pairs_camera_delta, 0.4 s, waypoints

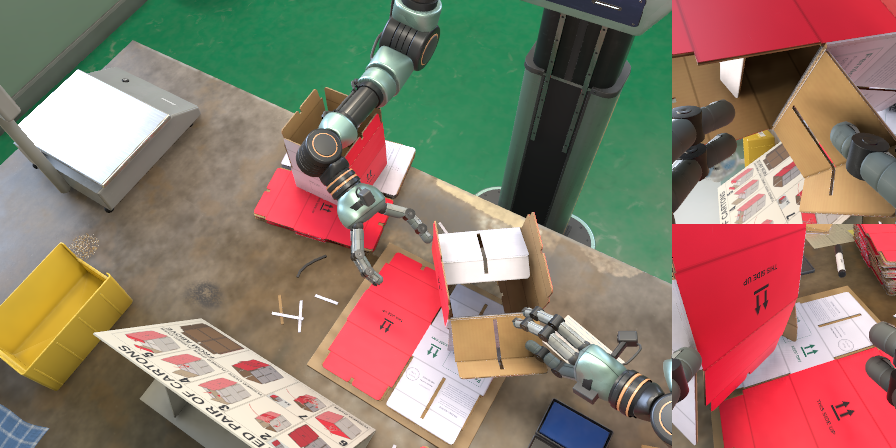R 114 57 1095, 62 79 -4, -77 59 -25, 104, tips 0 -61 146, 12 60 147, -12 60 147. L 301 170 951, -61 -37 70, 34 67 66, 59, tips 0 38 145, 12 -38 146, -12 -38 147. Base. Camera 1151, -12 -51 -85

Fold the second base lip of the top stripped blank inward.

R: position x=+1 y=-1 z=+0 rotation rx=+0.0 ry=+0.0 rz=+0.0 grip=-1 thumb thumb_x=+0 thumb_y=+0 thumb_z=+0 index index_x=+0 index_y=+0 index_z=+0 middle middle_x=+0 middle_y=+0 middle_z=+0 | L: position x=+1 y=+0 z=+1 rotation rx=-0.3 ry=+0.3 rz=-0.2 grip=+3 thumb thumb_x=+0 thumb_y=+3 thumb_z=+0 index index_x=+0 index_y=+0 index_z=+0 middle middle_x=+0 middle_y=-1 middle_z=+0 | base forward=+0 left=+0 turn_left=+0.0
